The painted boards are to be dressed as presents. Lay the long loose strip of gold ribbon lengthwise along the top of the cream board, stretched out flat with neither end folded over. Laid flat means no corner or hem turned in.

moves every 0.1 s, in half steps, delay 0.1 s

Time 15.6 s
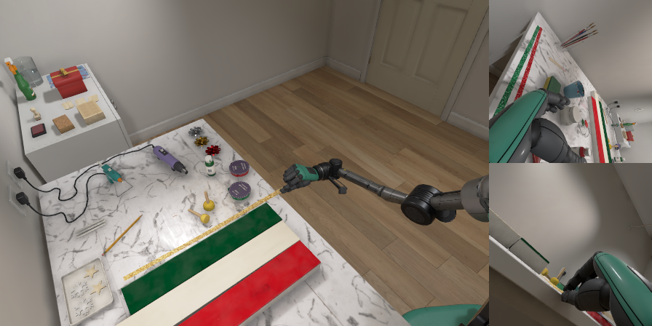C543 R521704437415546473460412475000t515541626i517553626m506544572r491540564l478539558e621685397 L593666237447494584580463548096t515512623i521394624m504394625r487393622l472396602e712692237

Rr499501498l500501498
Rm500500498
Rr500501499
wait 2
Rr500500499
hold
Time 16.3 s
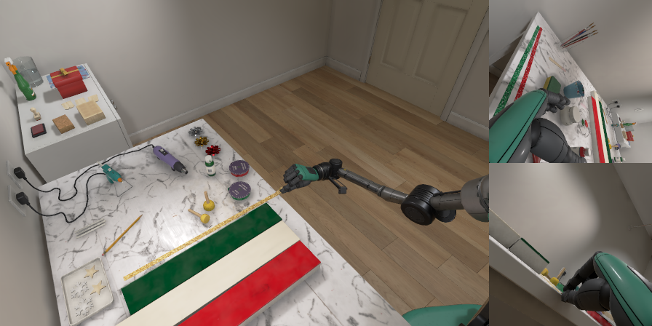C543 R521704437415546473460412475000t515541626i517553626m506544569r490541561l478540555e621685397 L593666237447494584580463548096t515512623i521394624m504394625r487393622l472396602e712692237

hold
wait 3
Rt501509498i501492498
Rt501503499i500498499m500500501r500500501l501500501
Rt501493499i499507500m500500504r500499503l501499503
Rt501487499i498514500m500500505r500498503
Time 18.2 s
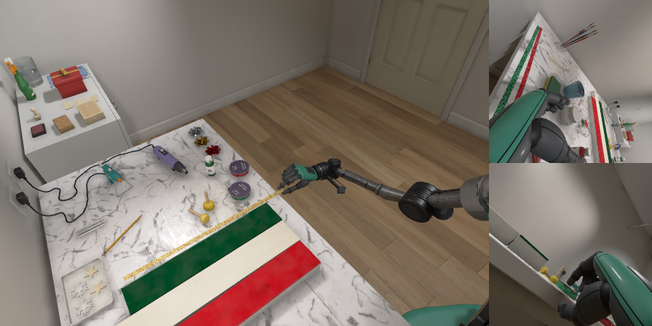C543 R520704439415546473460412475016t515525624i515568625m506544574r490540566l479539559e619683399 L593666237447494584580463548096t515512623i521394624m504394625r487393622l472396602e712692237

Rt500503500i500497500m500500499r500500499
Rt500502500i500498500m500500498r500500498l500501498
Rt500501500i500499500m500501500r500500501l500501500
Rt500503499i500497499m500500499r500500499l500500499
Rt500503500i500496500m500500502r500500502l500499502
Rr500500501
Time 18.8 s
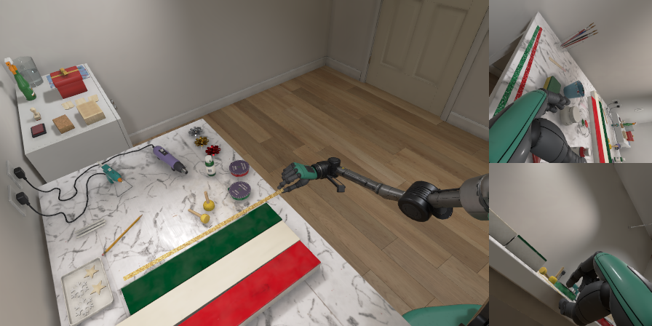C543 R520704439415546473460412475008t515530624i516563625m506544573r490540565l479539558e619683399 L593666237447494584580463548096t515512623i521394624m504394625r487393622l472396602e712692237

Rt500502501l500500501
Rt500503501i500496501
Rt500503500i500496500
Rt500505500i501495500
Rt500505500i501494500
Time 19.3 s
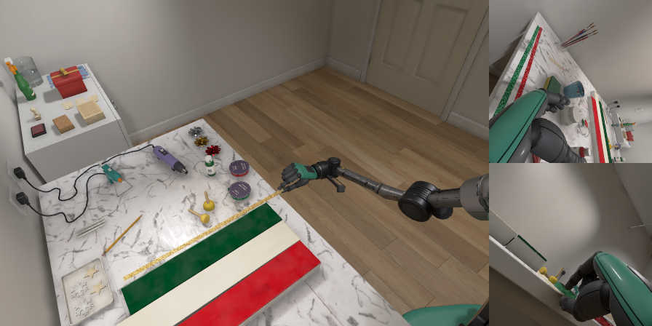C543 R520704439415546473460412475001t515534624i516558626m506544574r490540566l479539560e619683399 L593666237447494584580463548096t515512623i521394624m504394625r487393622l472396602e712692237

Rt500504500
Rt500505500i501495499
Rt499505500i500496499
Rt500505500i501494498
Rt500507499
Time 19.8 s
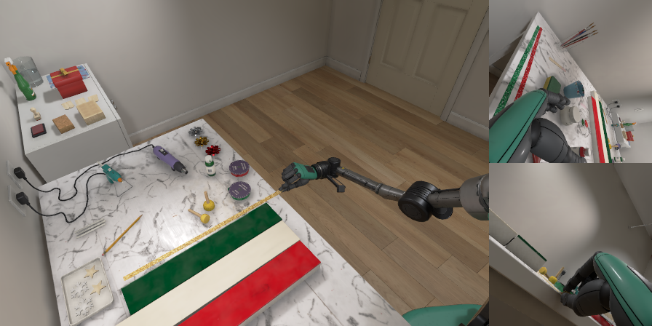C543 R520704439415546473460412475000t515539625i517553626m506544574r490540566l479539560e619683399 L593666237447494584580463548096t515512623i521394624m504394625r487393622l472396602e712692237

Rt500508499
Rt501506498m500500499r500500499
Rt501507497i501494498m500500497r500500497l500500498
Rt501507497i501493498
Rm500500497r500500497l501500497
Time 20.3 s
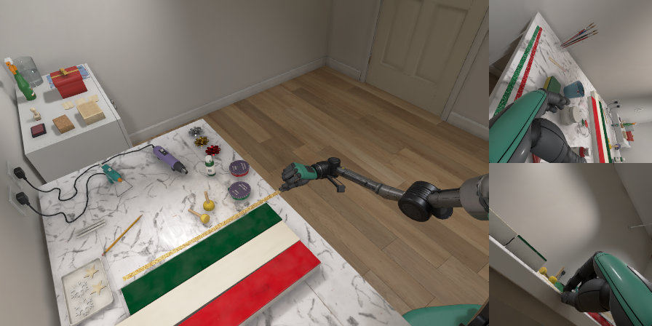C543 R520704439415546473460412475000t515540625i517553626m506544573r490540565l478539559e619683399 L593666237447494584580463548096t515512623i521394624m504394625r487393622l472396602e712692237

Rm500500497r500501498
Rr500501498l501501498
R498496499m500500498
R495484496l500501499
R489466494501502498500e504510489
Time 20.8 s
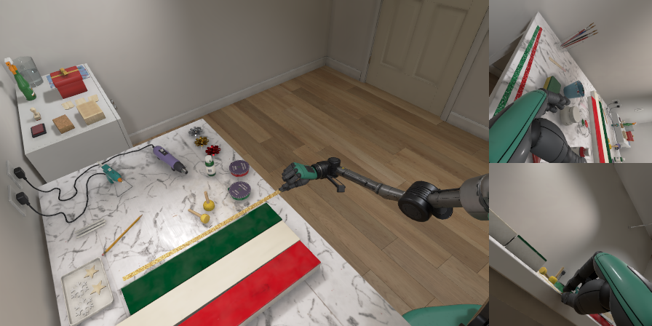C543 R520703439415546473460412475000t514540625i517552626m506544569r490541561l479540556e619683398 L593666237447494584580463548096t515512623i521394624m504394625r487393622l472396602e712692237

R481446489499502496500e507512486
R472428484499502496500e507508492
R463414478500502494500e505504498
R454404473500504494500r500500499e499498504
R449402469498504493500e493492508
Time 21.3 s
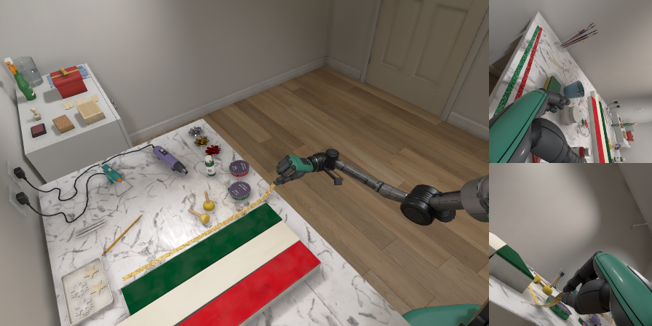C543 R513686434417550474455414476000t514540625i517552626m506544568r490541561l479540555e620685397 L593666237447494584580463548096t515512623i521394624m504394625r487393622l472396602e712692237

R448402467498502493500e486484514
R446404466500502494500e480478520
R445404464500504494500e477474524
R444408461
R444408459497502501500
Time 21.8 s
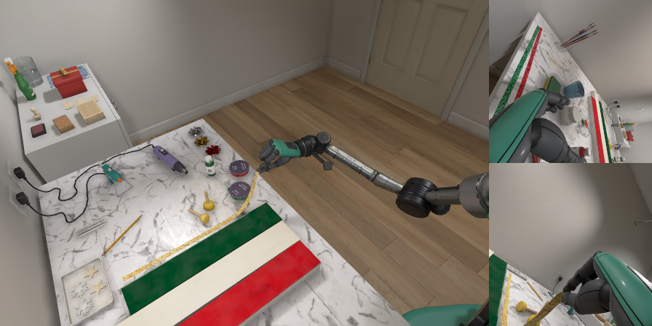C543 R500664426420555476450417478000t514540625i517552626m506544568r490541561l479540555e617680401 L593666237447494584580463548096t515512623i521394624m504394625r487393622l472396602e712692237

R443410458495502507500
R443412457494502511500
R443414457494502511500
R444414455494502511500
R445414453496502511500e451464493
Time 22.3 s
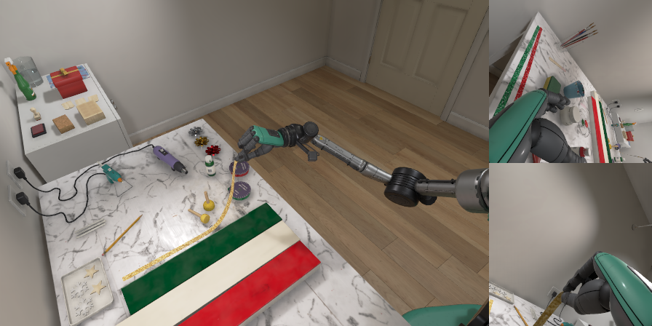C543 R484638413417549474454413482000t514540625i517552626m506544568r490541561l479540555e604669405 L593666237447494584580463548096t515512623i521394624m504394625r487393622l472396602e712692237

R443416450496502511500
R444416448493502513500
R445420446493502513500
R446420443493502513500
R447420441496502511500
